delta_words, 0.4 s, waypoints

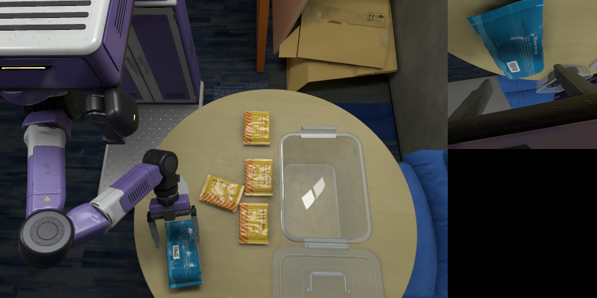R -204 1100 153, 9 71 -70, 99 0 13, 110. Camera 1209, -5 92 38, 100 6 0

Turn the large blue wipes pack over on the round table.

R down 34 near 4 tipaway 0 open 1
